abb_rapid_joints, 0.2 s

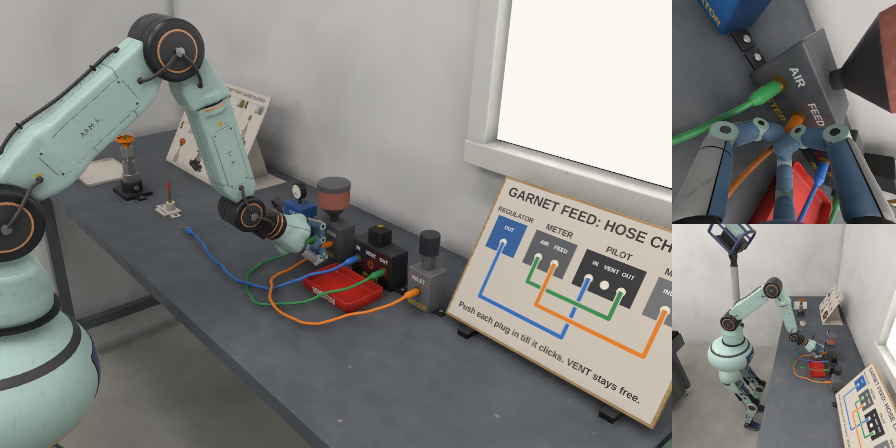R joints -3 41 118 -2 -39 60, 603 39 886, 80 7 -60, 38 -83 40, 0, tips 0 -8 133, -3 -1 119, -8 5 134. Torso joints 291. Base. Camera -89 -1036 1533, 51 75 -42, 83 -56 0
MoveAbsJ [-2.8,40.7,118.2,-2.4,-38.9,60.0], vmax, fine, tool0;
g_MoveTo 0.0;
Set_thumb [0.0,-8.0,133.2];
Set_index [-2.6,-1.0,119.1];
Set_middle [-8.1,5.4,133.6];
Set_torso [290.8];
Set_base [0.0,0.0,0.0];

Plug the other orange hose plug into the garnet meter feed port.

MoveAbsJ [-2.7,40.5,118.3,-2.6,-39.2,60.1], vmax, fine, tool0;
g_MoveTo 20.7;
Set_thumb [0.0,13.6,112.6];
Set_index [-10.2,-6.0,114.9];
Set_middle [20.4,-11.5,101.0];
Set_base [-0.4,0.0,0.0];
